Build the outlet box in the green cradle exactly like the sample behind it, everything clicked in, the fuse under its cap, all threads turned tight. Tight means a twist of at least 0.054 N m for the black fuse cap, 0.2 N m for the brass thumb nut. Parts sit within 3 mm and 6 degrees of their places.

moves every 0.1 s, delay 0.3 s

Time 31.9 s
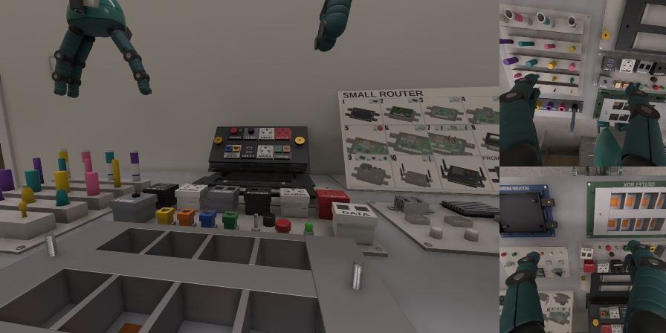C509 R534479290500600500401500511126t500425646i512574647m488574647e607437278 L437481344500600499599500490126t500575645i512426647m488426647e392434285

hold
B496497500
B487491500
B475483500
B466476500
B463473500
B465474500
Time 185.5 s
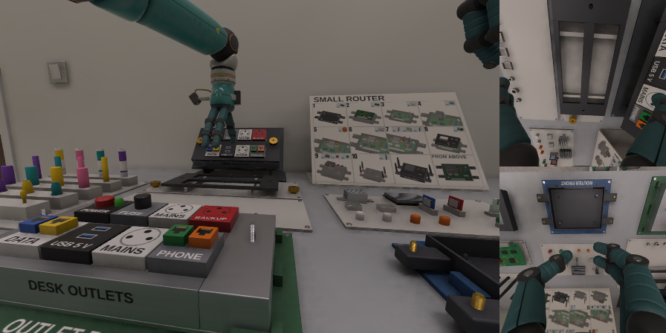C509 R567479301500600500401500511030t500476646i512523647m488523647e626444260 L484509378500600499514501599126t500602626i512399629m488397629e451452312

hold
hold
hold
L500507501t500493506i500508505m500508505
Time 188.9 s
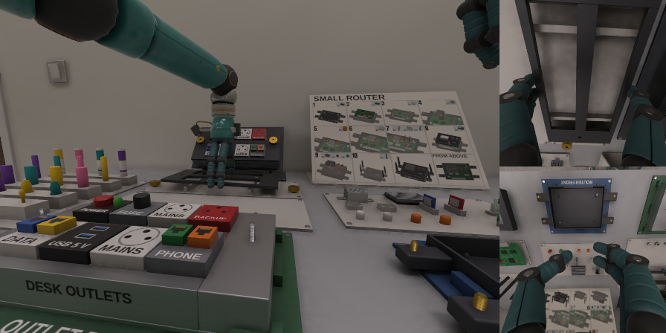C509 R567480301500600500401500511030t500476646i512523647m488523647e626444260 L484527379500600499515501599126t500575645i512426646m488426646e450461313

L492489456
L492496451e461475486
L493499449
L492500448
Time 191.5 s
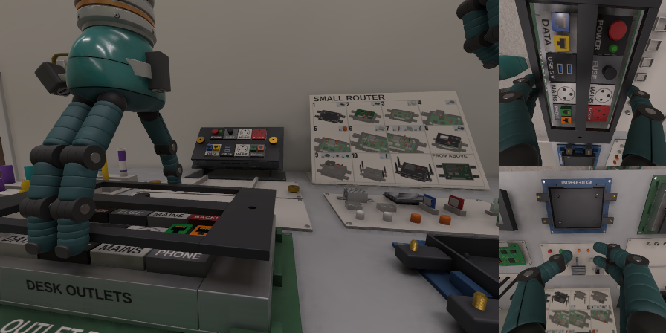C509 R567479301500600500401500511030t500476646i512523647m488523647e625444260 L472518299502600498515501599126t500575645i512426646m488426646e402433292

L500509500
L500509500t500490503i500509503m500506502
L500506500t500497501i500503501m500502501e502498501
Lt500501500i500499500m500499500e502497500
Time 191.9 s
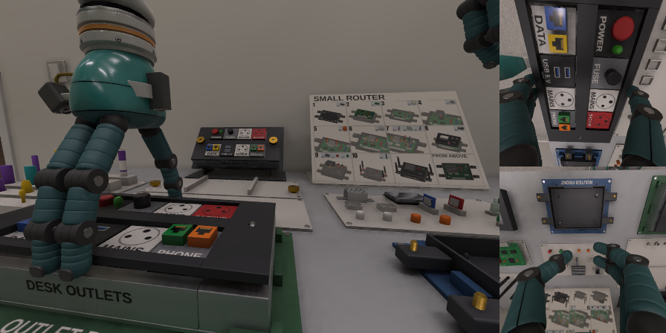C509 R567479301500600500401500511030t500476646i512523647m488523647e625444260 L472522300502600498515502599126t500575645i512426646m488425646e402435294

Lt500502500i500498500m500498499
Lt500503499i500497499m500497498
Lt500503498i500496498m500496497
Lt500506496i500494496m500494496
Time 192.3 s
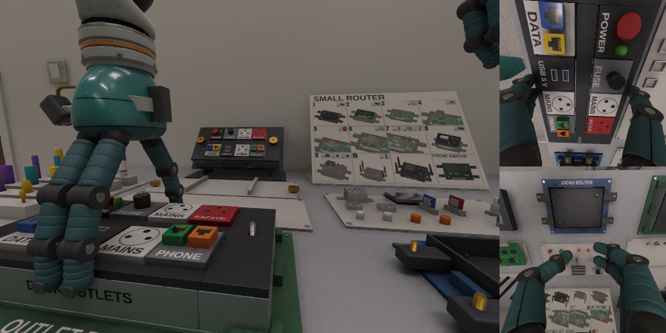C509 R567480301500600500401500511030t500476646i512523647m488523647e625444260 L472524300502600498515501599126t500577644i512425645m488424646e403435294

Lt500504497i500495497m500496498
Li500497498
hold
hold
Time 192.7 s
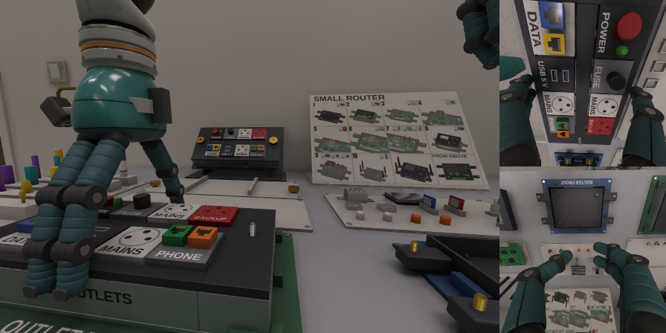C509 R567480301500600500401500511030t500476646i512523647m488523647e626444260 L472524299502600498515502599126t500582642i512419643m488419642e403435294

hold
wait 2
R493501511500491500500 L500497500
R486502523500481500500 L500493500
R479504534499472500500 L500485501
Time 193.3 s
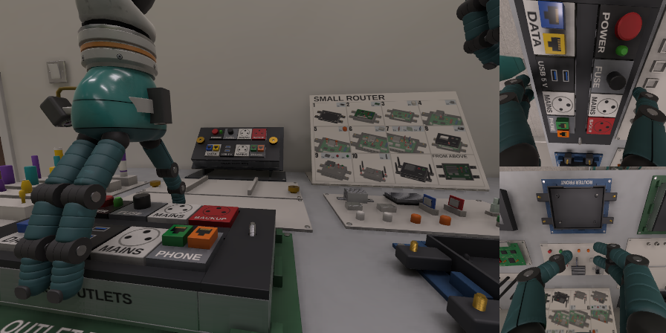C509 R567480301500600500401500511030t500476646i512523647m488523647e626444260 L472524299502600498515502599126t500583640i512418642m488418642e403435294

R474504541499466501500 L499478503500499500500t500496503i500504503m500505503
R472504543500464501500e467501536 L495480511500496500500t500489505i500512505m500513504
R472505544501463501500e465496531 L491485520500494500500t500489505i500512505m500513504
R471504545501462500500e462498530 L489492526500493500500t500490503i500512503m500510503
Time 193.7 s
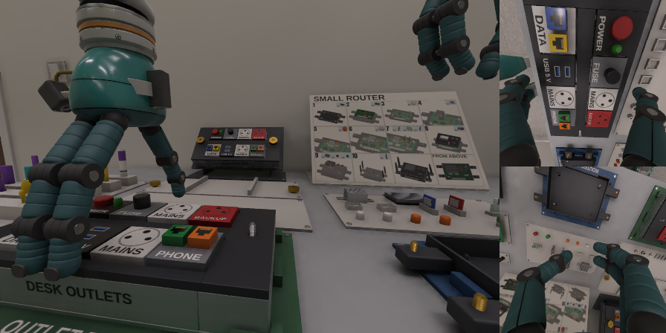C509 R558481315499600498404499472030t500476646i512523647m488523647e616446274 L472518300502600498514501599126t500582641i512418642m488419643e402433292

R472504545500463500500e459504530 L488498529499493500500t500495501i500512501m500512501
R472505545500462501500e456499526 L488500530499492500500t500497500i500512500m500513500
R472507545500463501500e453497522 L488501529500492501500t500496500i500511500m500511500
R473509544501464500500e450502520 L488500528500492501500t500490500i500511500m500511500
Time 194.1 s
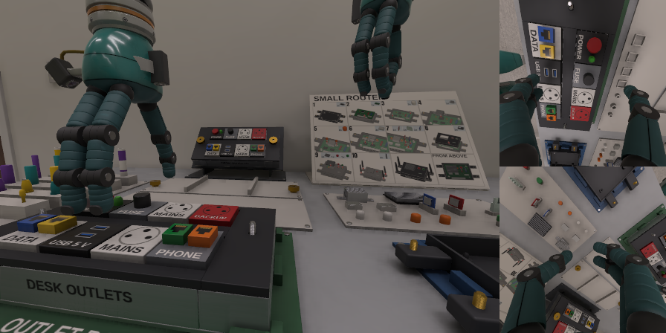C509 R546482335500600497434498424030t500476646i512523647m488523647e599446288 L468514311502600498504502600120t500570646i512433647m488433647e398434290

R474516543501465500500 L488500529500492500500t500490500i500511500m500512500
R477526538501468501500 L488500529500492500500t500491500i500511500m500511500
R479534532501473501500 L488499530500492500500t500492500i500511500m500511500e503501503
R485543524501480500500 L489500529500492500500t500491500i500512500m500512500
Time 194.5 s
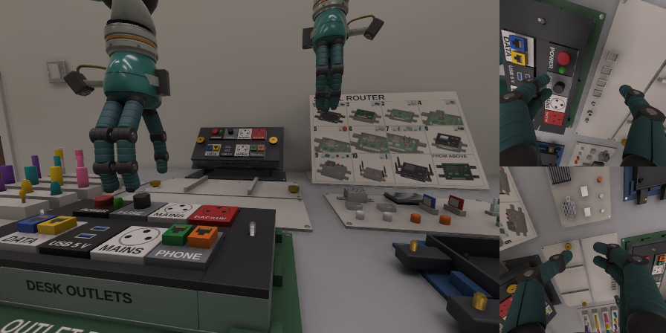C509 R534487354500600496484496401030t500476646i512523647m488523647e576447297 L462514324502600497492503600096t500561646i512447647m488449647e398436291

R491548516501487500500 L489500529500493500500t500491500i500512500m500512500
R496551509501493500500 L488500529500492501500t500490500i500512500m500512500
R498549504501497500500 L488500529500492501500t500490500i500512500m500512500
R499538501 L489500528500492500500t500490500i500512500m500511500
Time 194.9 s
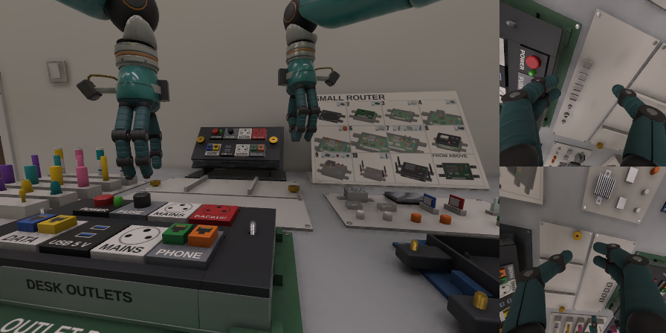C509 R527505364501600496516496401030t500476646i512523647m488523647e561458301 L457514337503600497480504598072t500551646i512461647m488462647e399437293

R500526500 L489500529500492500500t500491500i500506500m500506500
R500514500 L488500529500492500500t500489500i500505500m500504500
R500505500 L488500529500492500500t500488500
R500501500 L488500529500493501500t500494500i500501500
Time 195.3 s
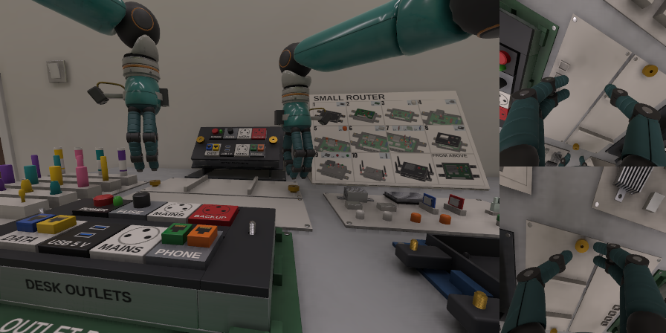C509 R526522365501600497519497402030t500476646i512523647m488523647e562467302 L451514350502600496468504595048t500539646i512474647m488475647e402440296

L488500528500493501500t500496499i500504499m500504499e516504511
L488500529500492500500t500495499i500501500m500500499
L488500529500492500500i500502499m500502499
L488503529500492501500t500493498i500504499m500503499
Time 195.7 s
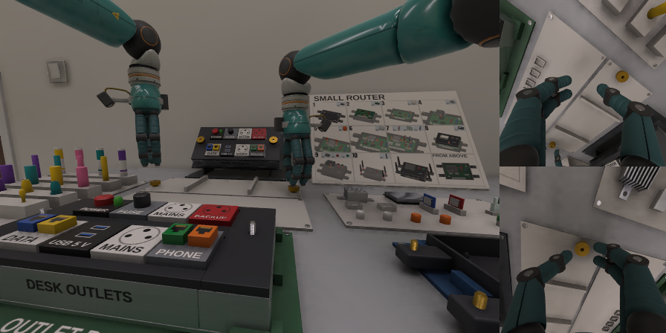C509 R526524365501600497519497402030t500476646i512523647m488523647e563468302 L447514361502600496458505591037t500530646i512476647m488476647e406442300

L489507528500492501500t500498500i500499500m500499501
L492514522500494500500m500498501
L494519515500496500500
L496520509
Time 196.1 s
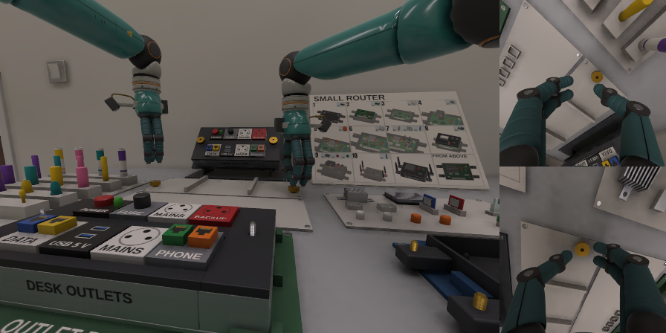C509 R526524365501600497519497402030t500476646i512523647m488523647e563468302 L441515375503600495446505584027t500524645i512479646m488479646e417449307

L498519504501499500500
L499512501
hold
hold
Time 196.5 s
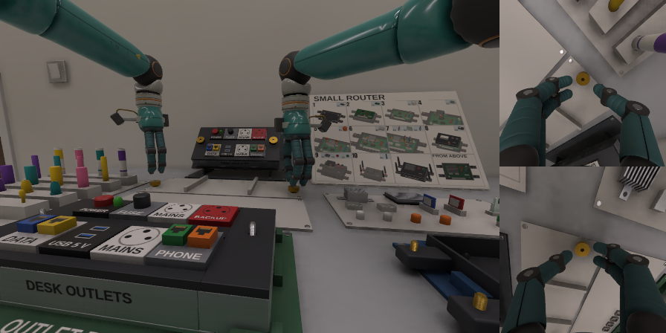C509 R526524365501600497519497402030t500476646i512523647m488523647e562468302 L439523379503600495443506582031t500525645i512477646m488477647e421455309

L500500500
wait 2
R500502502499500501500 L500508499
R500504503498500501500 L500514499
R500507502498500500500 L499513500
R500508501 L500508500
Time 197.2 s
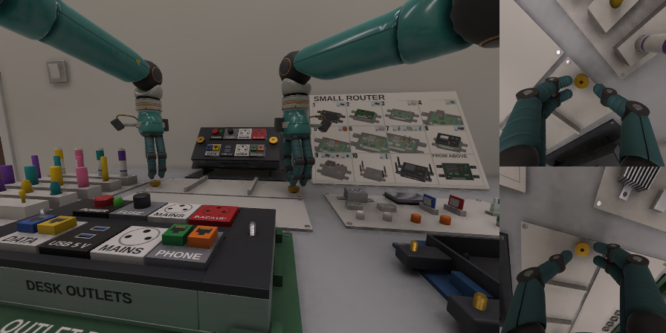C509 R526524366501600497519497402030t500476646i512523647m488523647e562468302 L439525379503600496443505582031t500525645i512477646m488477647e421456310

R500508499 L500504499
R501507499
hold
hold
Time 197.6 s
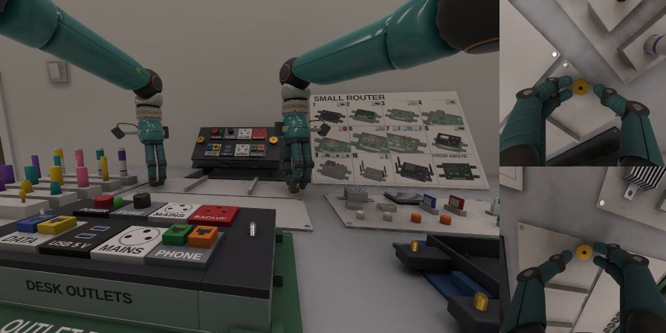C509 R526527366500600495519495402030t500476646i512523647m488523647e559470302 L439530379503600496443505582031t500525645i512477646m488477647e420458310

Rt500504500i500496500m500496500 Lt500496500i500504500m500504500
R499500500t500512500i500488500m500488500 Lt500488500i500511500m500512500
Rt500512500i500488500m500488500 Lt500488500i500512500m500512500
Rt500503499i500497499m500497499 Lt500498499i500502499m500502499
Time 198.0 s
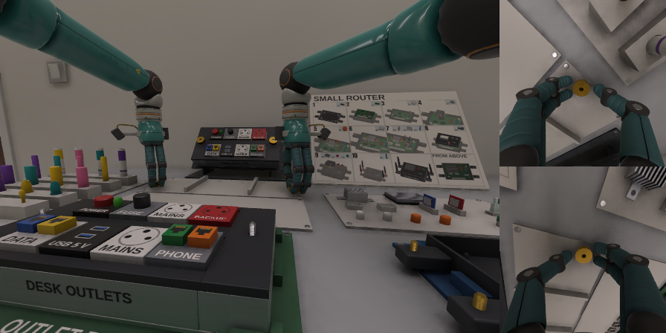C509 R526529366500600495519495402030t500476646i512523647m488523647e560471302 L439530379503600496443505582031t500525645i512477646m488477647e420458310

Rt500506496i500495497m500496497 Lt500495497i500503498m500504497
Rt500511494i500492496m500493496 Lt500490495i500507497m500507496
R500498500t500513495i500491497m500492497 L500499500t500488495i500508497m500509497
R500487499i500490497 L500489499t500488495i500509497m500509497
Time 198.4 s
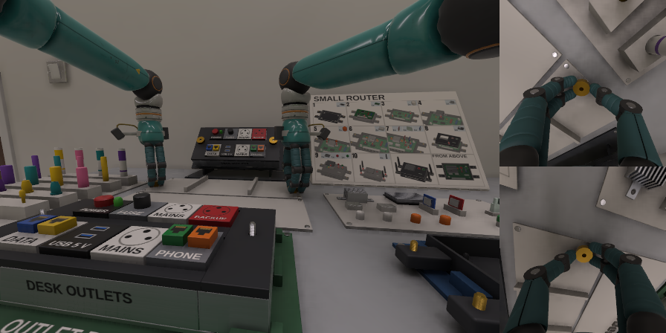C509 R526528366500600495519495402018t500482647i512517648m488517648e559471302 L439530379503600496443505582018t500518646i512483647m488483648e420458310

R499475497500499500500 L500477497500499501500
R495466486500494500500m500491497 L501467487500496501500t500489496
R491464474500490500500e526479497 L501464476500493500500i500509497
R488473463500486500500e530482496 L501472464500490500500
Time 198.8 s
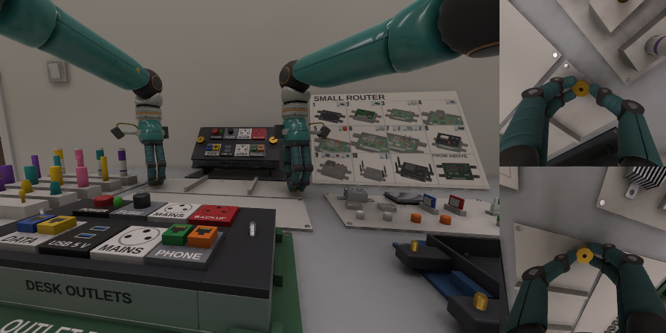C509 R526525366500600495519495402016t500484645i512517646m488516646e560468302 L439527379503600496443505582017t500517645i512483646m488484646e419455309

R485489456500483500500 L502486455500487500500
R483498454500482501500 L502495452499486499500e466479472
R483499454499482501500 L503498451499486499500
R484500454499482500500 L503500449499485500500
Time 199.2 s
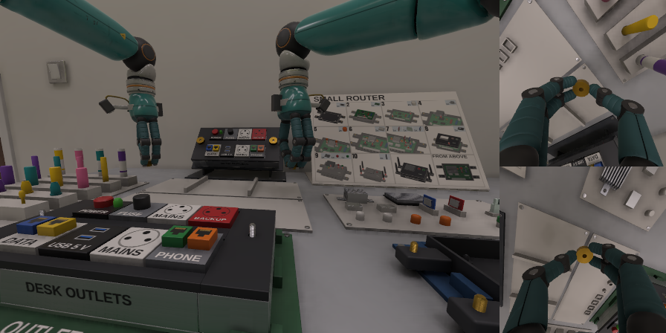C509 R523513356501600496532495405016t500484645i512517646m488516646e570462301 L439515369502600496435504576017t500517645i512483646m488484646e410445303

R483500453500482500500e508498498 L503500449499485500500
R483500454500482500500e506497498 L502500450499486500500
R484500454499482500500e500499500 L502500450499486500500
R484500454499482500500e499498500 L503500450499485500500
